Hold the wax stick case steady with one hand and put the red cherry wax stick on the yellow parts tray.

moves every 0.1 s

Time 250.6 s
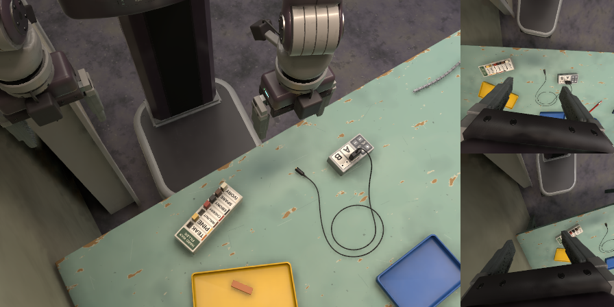C566 R436645327500600501591500541094e431533369 L520662338500600500592500540094e518548378

R500499501 L500499501500500500493
R504504497501503500500 L496502499498503499500
R510511490503509501495 L489507494496509499487
R518521481506516502500 L481514488493516498500
R526531472509522502496 L474521482490522497486
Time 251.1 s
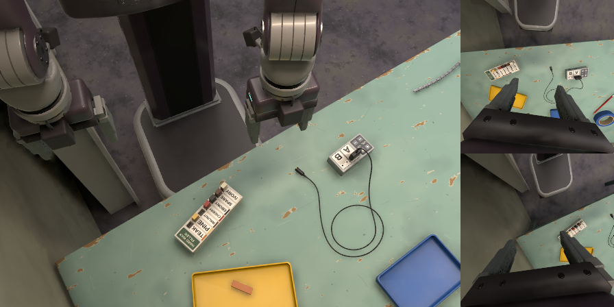C566 R441652321498600508597500525085e434537359 L515666334502600493597500524062e515550376

R531538468511526502500 L468524479488526498500
R533540468511527501496 L466525478487527500486
R531538472510526499500 L467523480487525501500
R528534478508523498500 L471521484488523502500
R525532481507521498497 L475519485490521502486
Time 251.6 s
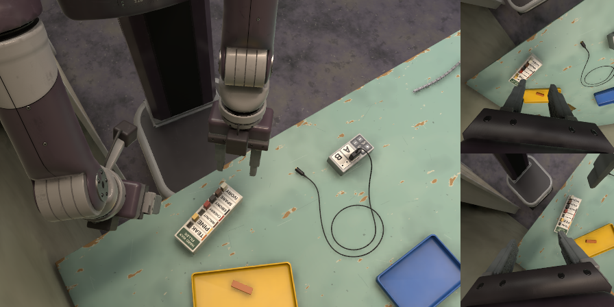C566 R457672306505596527598501479078e443559333 L498680323495596473598499479034e506560370

R525533482507520497500 L475520486490521503500
R526536483507521496500e503526484 L474520485490521504500e502547525
R526539484507522495500e504521485 L474522485490522505492e503550520
R525543487508522494500 L475524484490522506500
R521541492508520494500 L479522487491520506500
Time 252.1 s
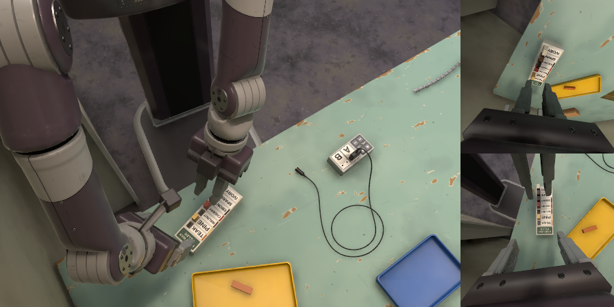C566 R470693298523590536583501444078e446583318 L485693314475590464583500444024e506585379

R514530498504515496497e498526495 L486517492493515505500e505536506
R507517502501510497497 L493509496495509504500
R503507503 L498503500497504502500
hold
L500499501
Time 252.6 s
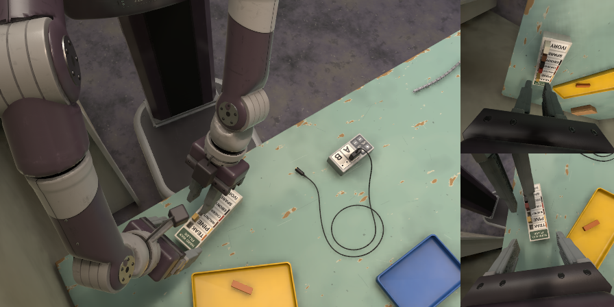C566 R473700298531588535575500434075e446592316 L482697312468587462575500434024e508595381

hold
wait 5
R501498502 L501498502
hold
hold
hold
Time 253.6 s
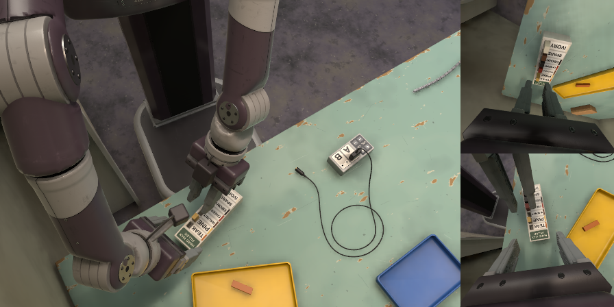C566 R473699298531588535575500434075e446592316 L482696312467587462575500434024e508595381

R504506503500500500489 L501505502
R507515505 L501511502500500501497
R507522505 L501516502e501511493
R504524503 L501517501500501500500
R502521502 L501514501
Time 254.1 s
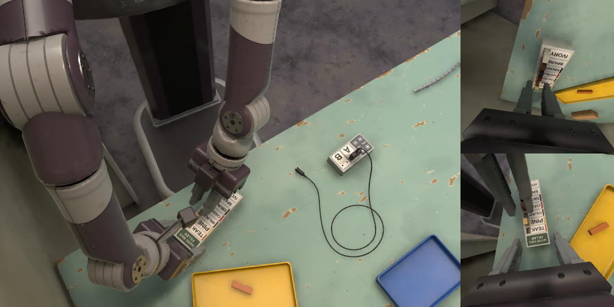C566 R475708299531588536575500434064e448600316 L483703313467587463575500434021e508600379

R501514502 L500508502
R500506502 L500503502
hold
hold
R500499500500500500460
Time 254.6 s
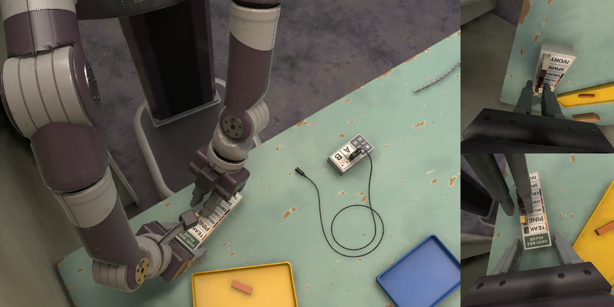C566 R475712299531588535575500434064e448603316 L483705313467587463575500434021e508602379

R500499500500500500460
R500499501500500500460
R501499502500500500490
R501499502500500500490
R500499501500500500490
R500499501
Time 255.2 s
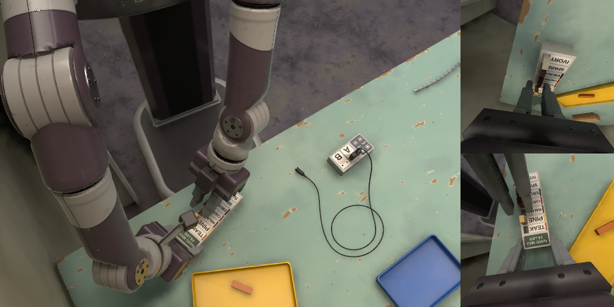C566 R475712299531588536575500434049e448603316 L483705313467587463575500434021e508602379

hold
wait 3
L501500501499500500493
L501500500499500500479
hold
L500499501
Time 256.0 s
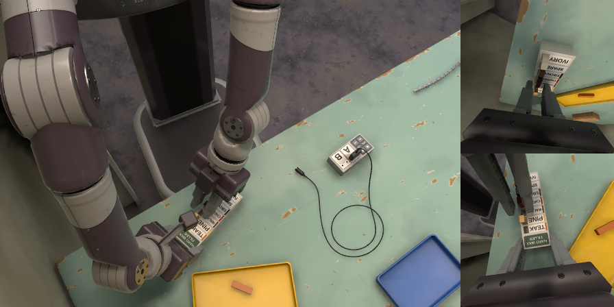C566 R475712299531588536575500434049e448603316 L483705312467586462575500434021e508603379

hold
hold
hold
hold
L500497502
L500494502
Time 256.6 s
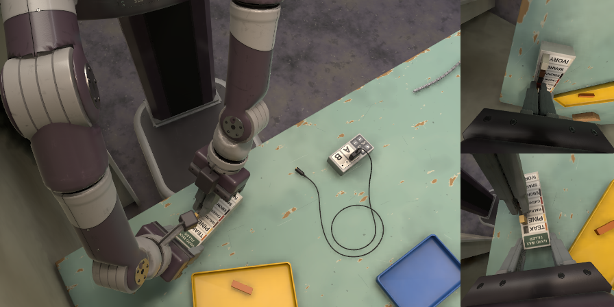C566 R475712299531588536575500434049e448603316 L483705313467586462575500434007e508602379

L500491502
L500488501
L501485501
L501483501
L500482501
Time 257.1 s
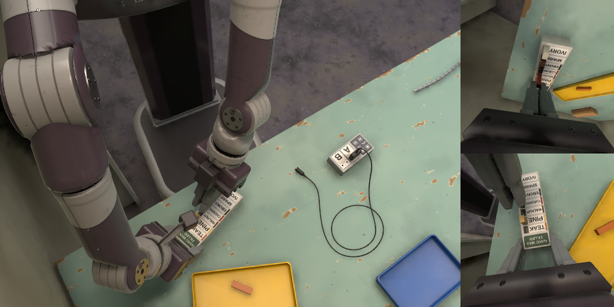C566 R475712299531588536575500434049e448603316 L483699313467586462575500434007e508597380

L500483501
L500485501
L500489501
L500494501
hold
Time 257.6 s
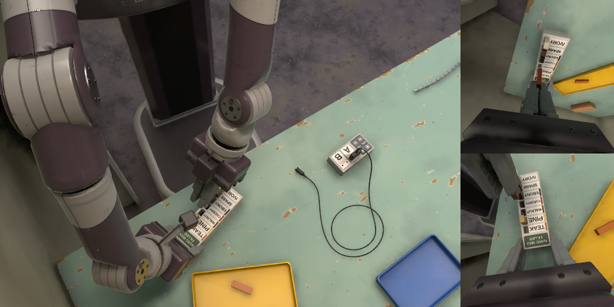C566 R475712299531588536575500434049e448604316 L483693313467586462575500434007e508591381

hold
L501499501
L502499500
L508498493
L515496483
L525496472
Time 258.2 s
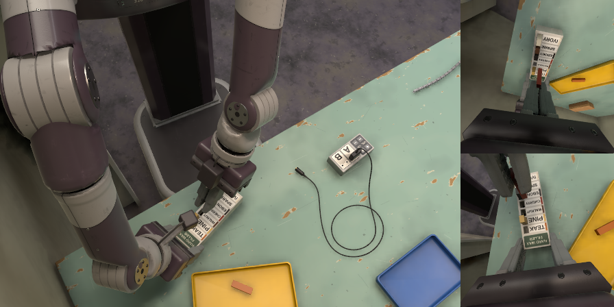C566 R475712299531588536575500434049e448604316 L486692309467586462575500433007e510592378

L532496463e516503468
L535497459
L536498458
L536501458
L536504459
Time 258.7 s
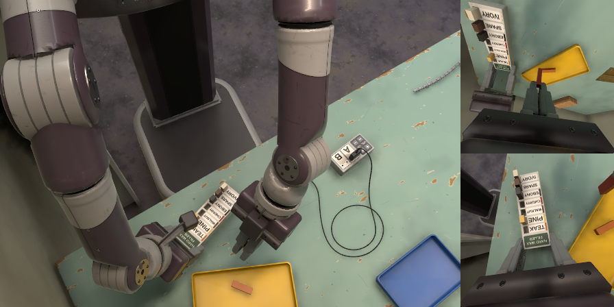C566 R476712299531588536575500434049e448603316 L503692287466587463574501433007e519598363

L531516465
L523526474
L512527487
L504522496499499500500
L500513501
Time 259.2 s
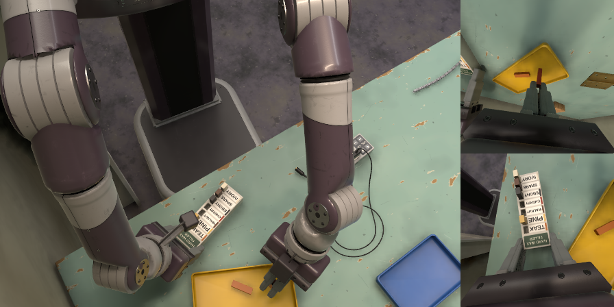C566 R476712299531588536575500434049e448603316 L513703275466587463575501434007e525619357

L500507502
L500503502
L500502501
hold
hold
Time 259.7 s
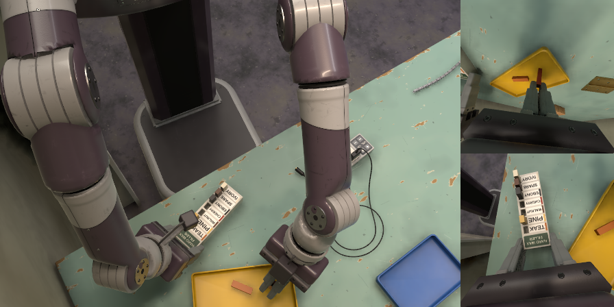C566 R475712299531588536575500434049e448603316 L513706275467587463575500434007e525622357

R500499501500500500533 L499500502500500500527
hold
L500500502
hold
R500497501 L500497502
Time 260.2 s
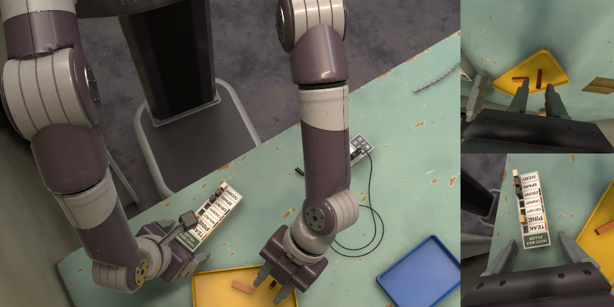C566 R475712299531588536575500434082e447603316 L513706275467587463575500434034e525622357

R498491499 L500490502
R495482495 L500481502
R492471492 L500470503
R489464490 L500463506
R484461489 L500461513
